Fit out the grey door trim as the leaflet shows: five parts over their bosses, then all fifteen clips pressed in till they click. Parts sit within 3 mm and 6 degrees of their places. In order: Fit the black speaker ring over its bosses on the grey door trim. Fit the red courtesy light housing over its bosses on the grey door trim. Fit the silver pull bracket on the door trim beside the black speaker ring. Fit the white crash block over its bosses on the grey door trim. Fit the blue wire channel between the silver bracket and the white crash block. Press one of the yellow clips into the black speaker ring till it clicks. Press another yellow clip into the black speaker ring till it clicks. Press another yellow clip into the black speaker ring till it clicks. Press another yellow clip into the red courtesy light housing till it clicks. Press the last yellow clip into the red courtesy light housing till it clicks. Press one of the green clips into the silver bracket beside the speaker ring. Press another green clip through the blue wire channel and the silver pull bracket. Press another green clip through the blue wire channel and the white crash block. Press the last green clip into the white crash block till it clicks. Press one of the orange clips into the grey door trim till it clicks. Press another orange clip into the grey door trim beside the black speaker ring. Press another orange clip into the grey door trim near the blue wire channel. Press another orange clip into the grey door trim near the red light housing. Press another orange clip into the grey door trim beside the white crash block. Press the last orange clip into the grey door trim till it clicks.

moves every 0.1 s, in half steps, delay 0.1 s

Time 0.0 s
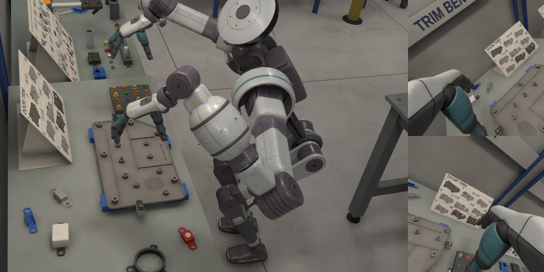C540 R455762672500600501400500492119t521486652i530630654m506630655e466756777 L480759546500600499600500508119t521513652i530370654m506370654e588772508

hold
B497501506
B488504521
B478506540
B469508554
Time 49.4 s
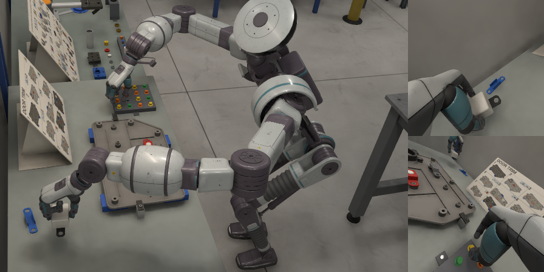C540 R441825680499600501429500429014t521534653i523581654m508555593e500787805 L423812508500600500597500524029t521477653i522410655m508446582e563752509

L522490608m500498498
L522498611
L521500613502498499500
L522500615
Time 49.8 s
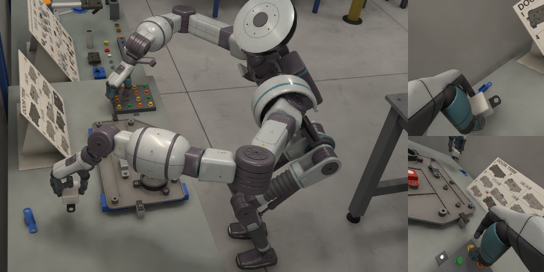C540 R441825680499600501429500429014t521534653i523581654m508555593e500787805 L428807531500600499597500525030t521477653i522410655m508444579e564748509

L521500613e484488509
L522500611
L522502611500498500500
L523500612
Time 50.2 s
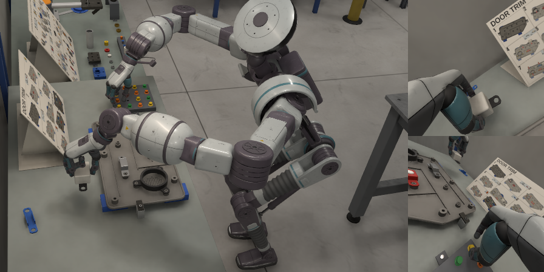C540 R441825681499600501429500429014t521534653i523581654m508555593e500787805 L432807552500600499597500526030t521477653i522410655m508444578e562746511

L523502612e465482520
L522500611e461482524
L522502611502498499500e457482526
L521500613
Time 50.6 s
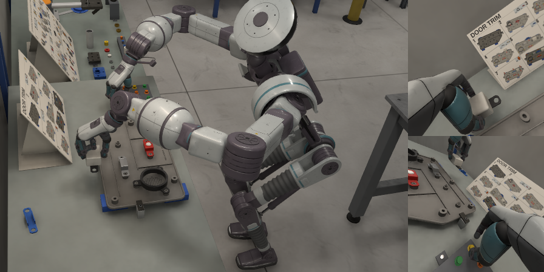C540 R441825681499600501429500429014t521534653i523581654m508555593e500787805 L436807575500600499596500527030t521477653i522410655m508444578e556741515

L521500613
L521498613
L523500612500500497500e443474547
L522500611500498497500e441478548
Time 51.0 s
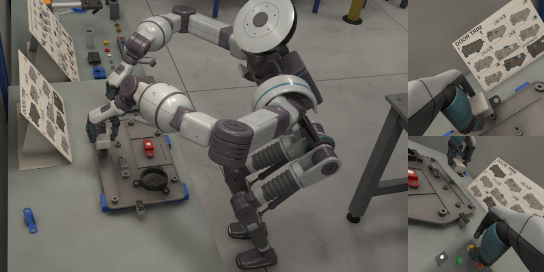C540 R441825681499600501429500429014t521534653i523581654m508555593e500787805 L441807601500600499596500528030t521477653i522410655m508444578e543734525

L521506606e440478554
L519508600e443480554
L516526580
L510540555
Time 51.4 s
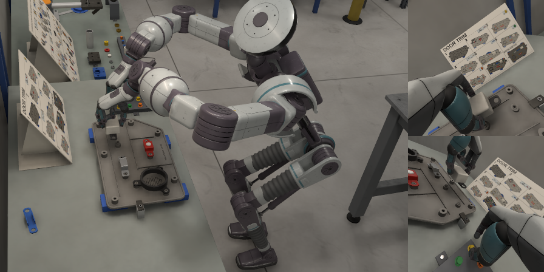C540 R441825681499600501429500429014t521534653i523581654m508555593e500787805 L445808620501600499596499529030t521477653i522410655m508444578e534731533

L505546526
L502540509
L500526500
L502512499
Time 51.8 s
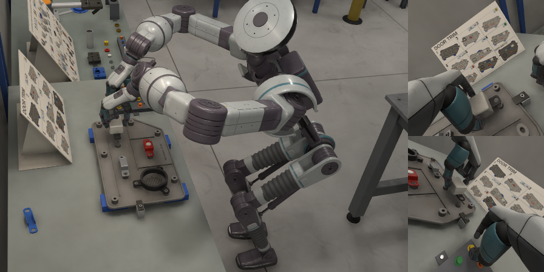C540 R441825680499600501429500429014t521534653i523581654m508555593e500787805 L446816627501600499596499529030t521477653i522410655m508444578e527732538

L500502500
hold
hold
hold
L500502497500498500500
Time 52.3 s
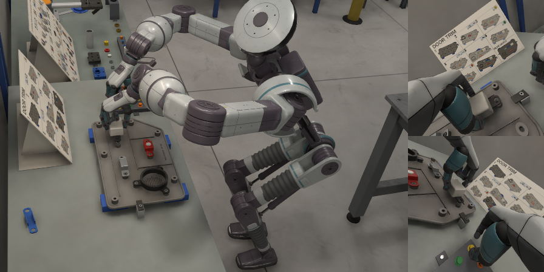C540 R441825681499600500429500429014t521534653i523581654m508555593e500787805 L447818627501600499596499529030t521477653i522410655m508444578e527733538

L500506497500496500500
L502510499
L500510500
L500512500t502487498
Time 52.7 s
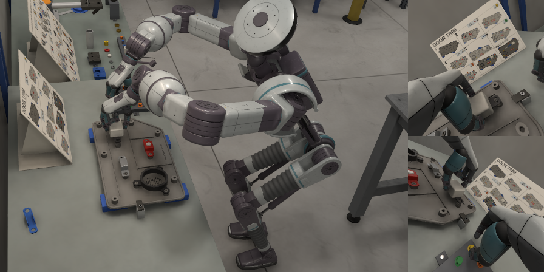C540 R441825681499600500429500429014t521534653i523581654m508555593e500787805 L447820627501600499595499530030t521477653i522410655m508444578e527734538

L500512500
L500514500
L500514500
Le498512497
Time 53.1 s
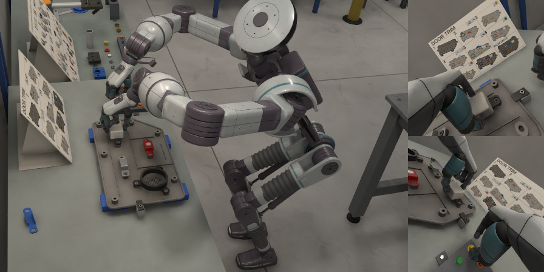C540 R441825681499600501429500429014t521534653i523581654m508555593e500787805 L447822627501600499595499530030t522477653i522410655m508444578e526734538

L500504500
hold
hold
hold
L500500500t501490499i501510499
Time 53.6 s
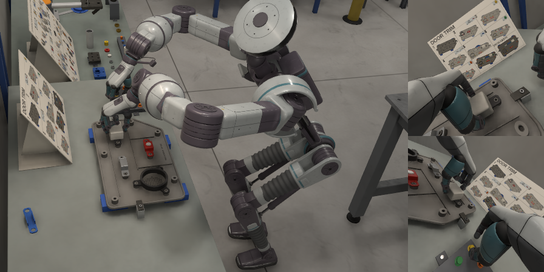C540 R441825681499600500429500429014t521534653i523581654m508555593e500787805 L447823627501600499595499530030t522477653i522410655m508444578e526736538

L500498500t500497500i500503500
Lt500501500i500499500
L500496500
L500494500t500501500
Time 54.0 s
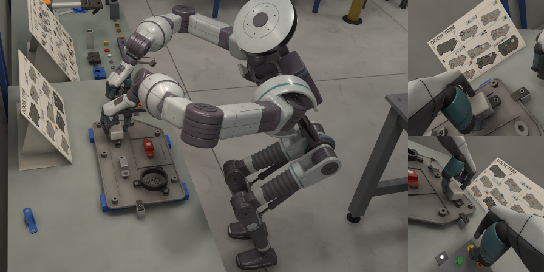C540 R441825681499600500429500429014t521534653i523581654m508555593e500787805 L447822627501600499595499530032t522478653i522408655m508444578e526736538

L500490500i500499500
L500482500t500503500i499497500
L500472500t500507500i499492500m500501504
L500464500i500492500m500502509
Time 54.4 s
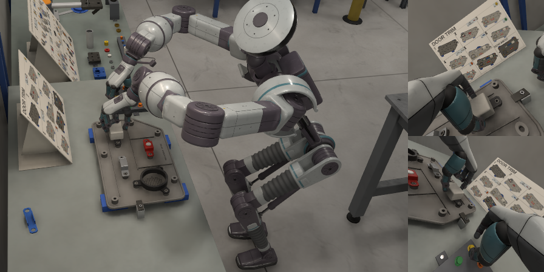C540 R441825680499600500429500429014t521534653i523581654m508555593e500787805 L447819627501600499595499530037t522482653i521404655m508444579e527734538

L500462500t499504500m500502509
L500476500t499500500m500501508
L500490500m500500506
L500500500
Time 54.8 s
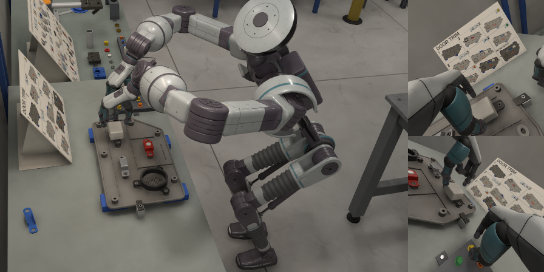C540 R441825681499600500429500429014t521534653i523581654m508555593e500787805 L447814627501600499595499530042t521485653i522399655m508446590e528731538

hold
L500498500t501498500i500501500
L496480491t501495500i500504500m500500501
L488464477t500495500
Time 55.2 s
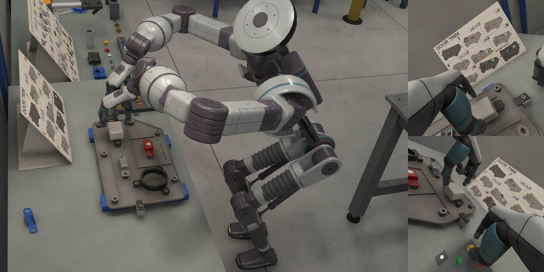C540 R441825681499600500429500429014t521534653i523581654m508555593e500787805 L447813627501600499595499530041t521484653i522399655m508446592e528731538

L474464447501498502500t500496500i500505500e528502474
L461478420500496500500t500496500i500506500e533514464
L451490400500494500500t500501500i500501500e533522461
L446498396t500497499i500505499m500500499
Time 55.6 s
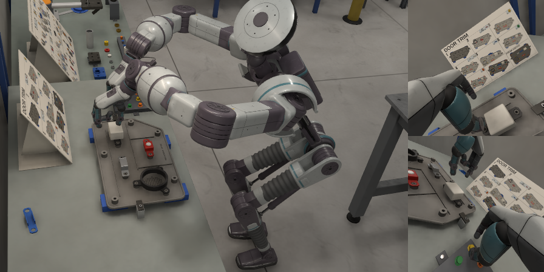C540 R441825681499600500429500429014t521534653i523581654m508555593e500787805 L440807615501600499595499532032t521478653i522406655m508446593e533731533

L446500396500496500500t500499500i500502500m500499500
L449500396500494500500t500499500i500503500
L449498396500494503500t500495500i500506499m500500499e522520476
L447500395500496503500t500499500i500500499m500500501e517522480
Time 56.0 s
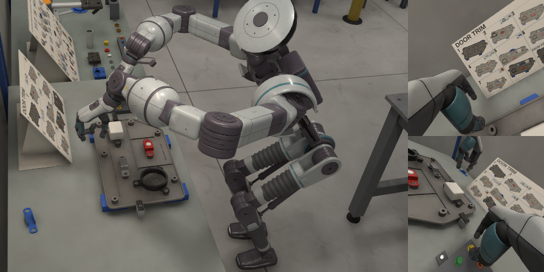C540 R441825681499600500429500429014t521534653i523581654m508555593e501787805 L430807593502600500594498535030t521477653i522409655m508445593e539735527

L447500395498496501500i500498500m500500501e513522483
L447498395498494501500m500500501e506520488
L447498397500494503500
L447500397500494503500
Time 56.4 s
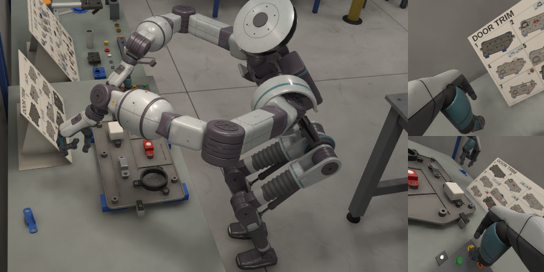C540 R441825681499600500429500429014t521534653i523581654m508555593e500787805 L417807569501600500592499539029t521476653i522408655m509446593e542740523

L447500395
L446498396498496501500
L446500396498494501500
L447504397498494501500e480522507
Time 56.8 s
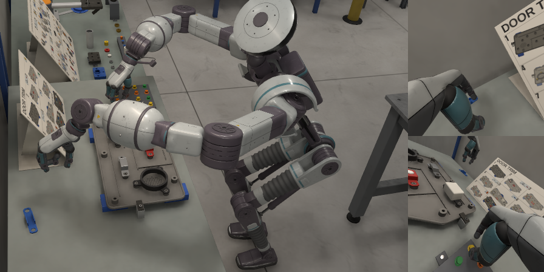C540 R441825680499600501429500429014t521534653i523581654m508555593e500787805 L408807550502600500591499541029t521476653i522408655m509446593e541742523

L448516399500494503500
L451530402
L453550413498496501500
L461566427498494501500
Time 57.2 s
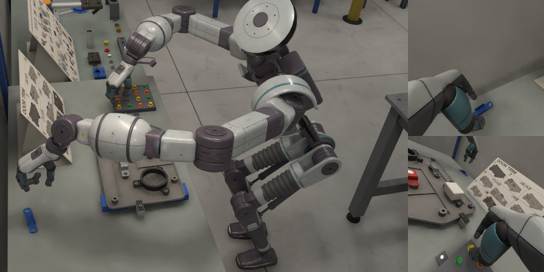C540 R441825680499600501429500429014t521534653i523581654m508555593e500787805 L396812527502600500589499545029t521476653i522408655m509446593e534748526

L473576453
L485574473500496503500
L494560492
L497544500
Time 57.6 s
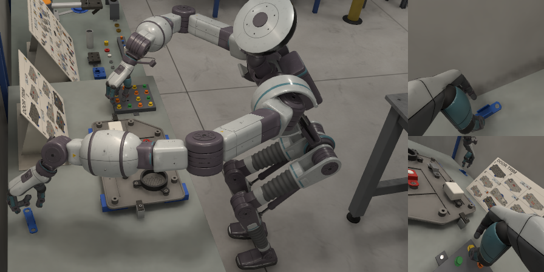C540 R441825680499600501429500429014t521534653i523581654m508555593e500787805 L393826520502600500588499547029t521476653i522408655m509446593e530754528

L500526503498500501500
L501516502
hold
hold
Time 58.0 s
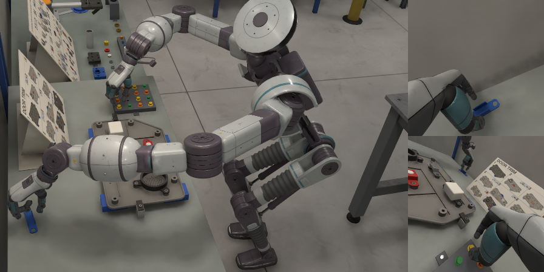C540 R441825681499600500429500429014t521534653i523581654m508555593e500787805 L392831520501600499588499547029t521476653i522408655m509446593e529756528

hold
L497518500t500498500i500502500
L497534500t500495500i500505500e497522500
L499538498t500495500
L499528498t500495500i500505500
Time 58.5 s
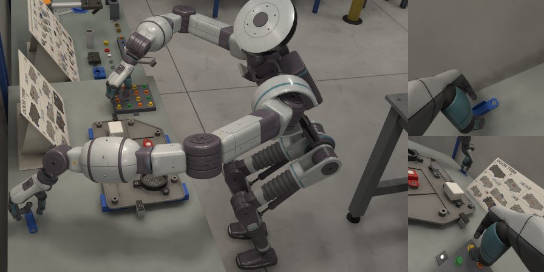C540 R441825681499600500429500429014t521534653i523581654m508555593e500787805 L392834520501600499588499547026t521474653i522410655m509446593e529758528

L500512500t500496500i501505500
Lt500497500i501505500
Lt500496500i501505500
Lt500496500i500505500
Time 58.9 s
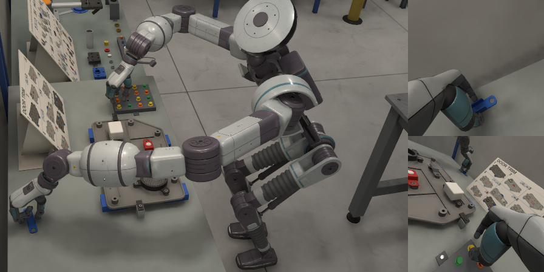C540 R441825681499600500429500429014t521534653i523581654m508555593e500787805 L392837520501600499588500547018t522469653i523416655m509446593e528760528

Lt500496500i500505500
Lt499496500i500505500
Lt500496500i501505500
Lt500499499i500503499
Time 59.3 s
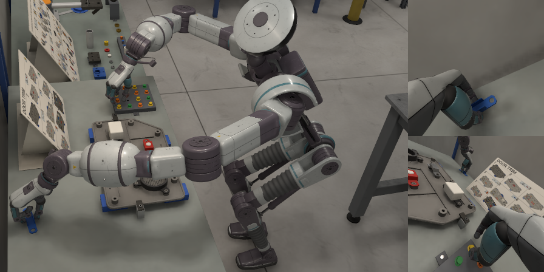C540 R441825681499600500429500429014t521534653i523581654m508555593e500787805 L392837520501600499588500547012t522465653i523420655m509446593e528760528

Lt501495498i501507498m500500498
Lt501490497i501510497m500501496
L500498500t501488497i501511497
L500492500i502511497m500500496
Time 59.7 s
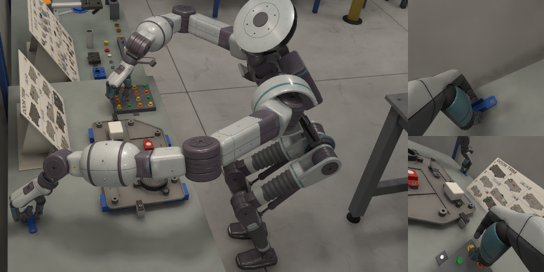C540 R441825681499600500429500429014t521534653i523581654m508555593e500787805 L392837520501600499588500547010t521464653i523422655m509446591e528760528

L500474500m500500496
L500454500m500500496
L501428502500502500500m500500496
L504412505
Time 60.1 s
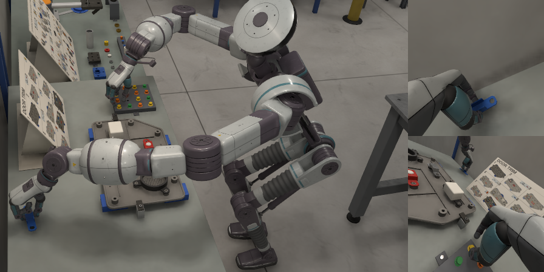C540 R441825680499600501429500429014t521534653i523581654m508555593e500787805 L392832520501600499588499547009t521464653i524422655m509446586e529758528

L513402518500504500500t502489498m500500496
L526406535
L547430560499506498500m500500497e541466478
L562460578499506498500m500499498e549474472
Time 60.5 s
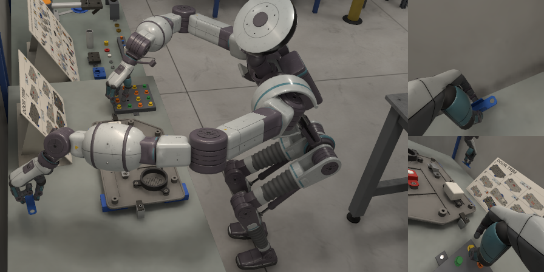C540 R441825681499600500429500429014t521534653i523581654m508555593e500787805 L395814524500600499589500545009t522463653i524422655m509446582e533749526

L568486589502506499500
L568496592502506499500m500498498
L569502593500506497500
L570502595500506497500
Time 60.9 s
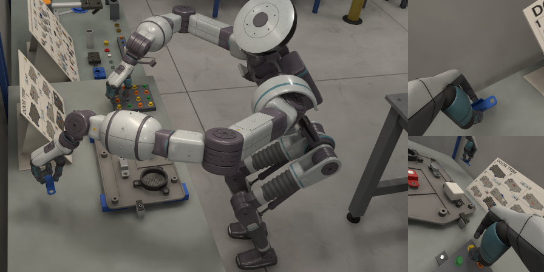C540 R441825680499600500429500429014t521534653i523581654m508555593e500787805 L408808541500600499591501542010t522463653i524422655m509445579e543744521

L572502594503506498500e531492485
L570504592503506498500e523496488
L570504592e517494493
L570504595500506497500e512492496
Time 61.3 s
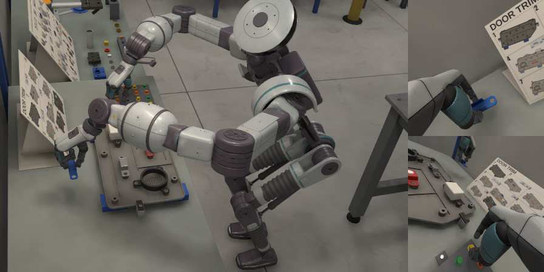C540 R441825681499600500429500429014t521534653i523581654m508555593e501787805 L424808562500600499593501537010t522463653i524422655m509444578e551742517

L570504595500506497500
L569502593500506497500
L569502593502506499500
L569502593502506499500e496490505
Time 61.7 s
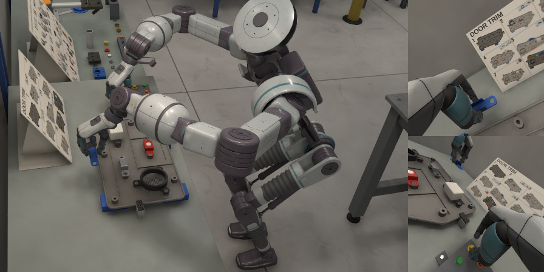C540 R441825681499600500429500429014t521534653i523581654m508555593e500787805 L436809579500600499594501534010t522463653i524422655m509444578e552740517

L568506592
L563514585502504496500
L549530566500506497500
L532546544
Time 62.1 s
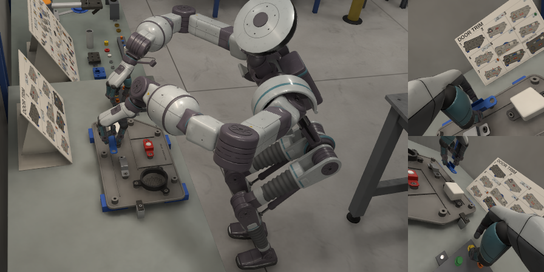C540 R441825681499600500429500429014t521534653i523581654m508555593e500787805 L452810599500600499595500531010t522463653i524422655m509444578e550737519

L515552521
L503542508e487520499
L500526500
L500514500
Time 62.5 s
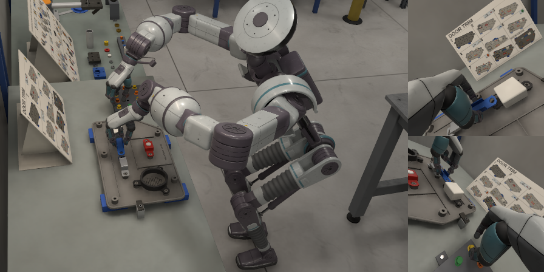C540 R441825680499600501429500429014t521534653i523581654m508555593e500787805 L454818603500600499596500530010t522463653i524422655m509444578e547739520

L500504500
hold
hold
L500504500
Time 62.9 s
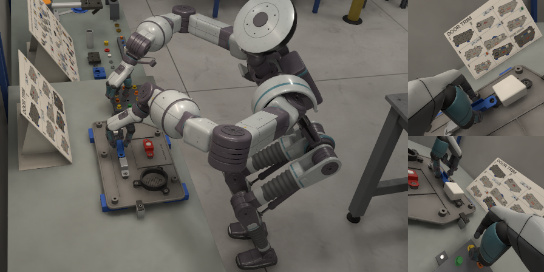C540 R441825681499600500429500429014t521534653i523581654m508555593e500787805 L454820603501600499596500530010t522463653i524422655m509444578e547740520

L500508500500496500500
L500512500t503489497
L500512500
L500512500
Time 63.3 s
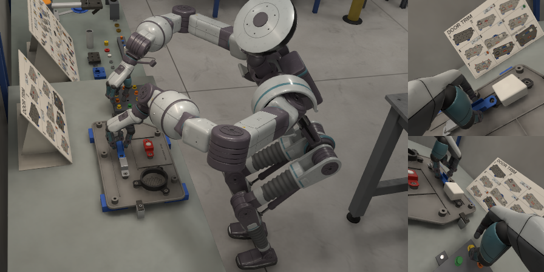C540 R441825681499600501429500429014t521534653i523581654m508555593e500787805 L454822603501600499595500531010t522463653i524422655m509444578e546741520

L500510500
L500510500
L500508500
hold
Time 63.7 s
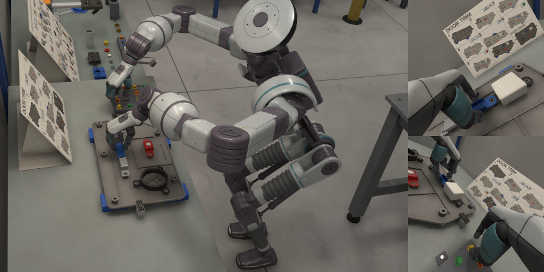C540 R441825680499600501429500429014t521534653i523581654m508555593e500787805 L454824603501600499595500531010t523463653i524422655m509444578e545741520

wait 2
R496516505t500503500i500498500 Lt501495499i501505499
R495530511t500505500i500497500 Lt500499500i500501500
R497532510i500496500 L500500500t500501500i500499500
R498522504t500504500i500496500 L500498500
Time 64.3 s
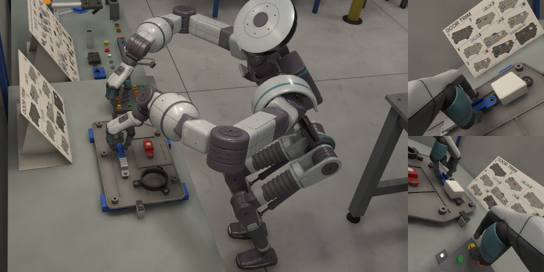C540 R441828681499600501429500429011t521536653i523580655m508555593e501788806 L454824603500600499595500531011t523464653i524422655m509444578e545742520

R499512498t500504500i500496500 L500496500t500501500i500499500
Ri500496500 L500490500t500501500
Rt500504500i500496500 L500480500t500505500i499495500m500500501
Rt500504500i501496500 L500470500t500508500i499491500m500501506
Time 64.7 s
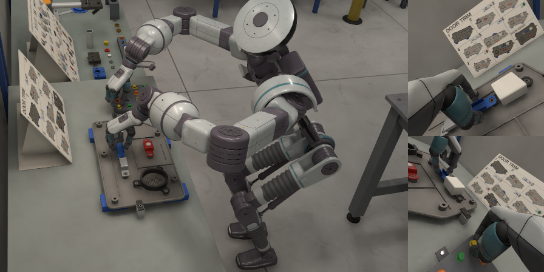C540 R440830682499600500429500429004t521541653i524575655m508555593e502790806 L455823603501600499595500531014t522466653i524420655m509444578e546741520

Rt500501500i500499500 L500454500t499510500i498489499m500502509
Rt501504498i501495498m500500498 L502436499t499506500m500502509e516480498
Rt501506498i501493498m500499496 L506418491500502500500i499496500m500500507e528480491
R503502500 L513412478t500501500m500500505
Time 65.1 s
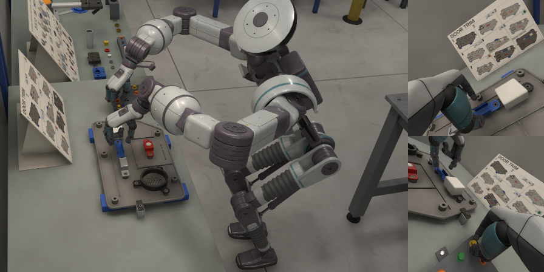C540 R440830682499600500429499429002t521542653i524574655m508555593e502790806 L455814603500600499595500531027t522475653i522409654m509446587e548737520

R503496500m500500496 L530428450500504500500
R502490499m500500496 L544454425500504500500m500500502
R499472498m500500496 L553478407502504499500
R499454496502498499500t500503499i500497499m500500496 L555490403502504499500e607552446
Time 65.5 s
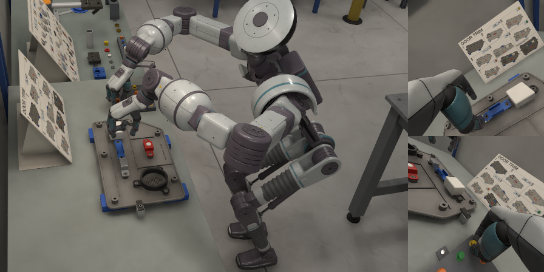C540 R440830682499600500429500429001t522542653i524573655m508554587e502789806 L460800594500600499596500529029t522476653i522407655m509446592e561736514

R502430489502492499500 L555496403500504500500e608564451
R508416474500486500500 L555496403499504498500
R515416449500480500500m500500501e463466463 L555494403499504498500
R522424425500476500500e449466441 L556496404500504500500
